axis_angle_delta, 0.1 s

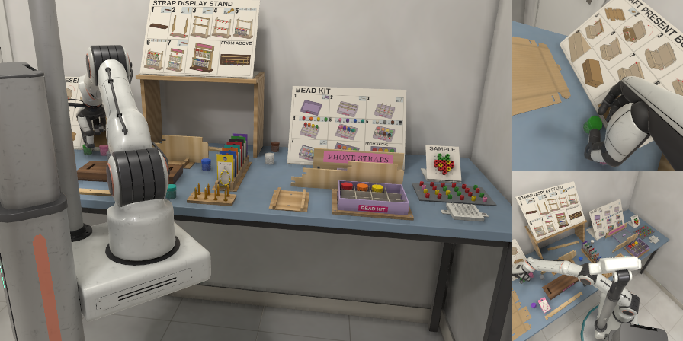R 164 826 32, 0 5 -100, 13 99 5, 20, tips 24 37 155, 24 96 157, 9 62 106, -14 57 93, -30 55 85. Base. Camera -269 -929 543, 54 77 -34, 82 -57 1

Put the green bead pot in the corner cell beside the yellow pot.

position: 0.0 0.0 0.0; gripper: 1.7; thumb: 0.0 0.3 0.0; index: 0.0 -0.3 0.0; middle: 0.0 0.0 0.0; ring: 0.0 0.1 -0.1; little: 0.0 0.0 0.0
base: 0.0 0.0 0.0
